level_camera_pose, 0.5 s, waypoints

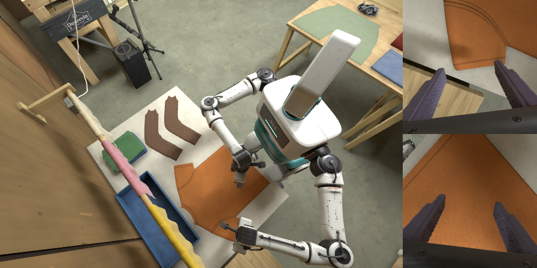R 160 1047 238, 10 99 -6, -22 -4 -98, 81. L 131 1073 -22, 0 100 0, 30 0 95, 81. Base. Camera 1152, -3 91 42, 100 4 0
R540762310510599494478496402081 L533768245500600500530500595081 B500500500

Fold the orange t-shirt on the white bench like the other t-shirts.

R553765308514598488449497414066 L533771245500600500530500595066
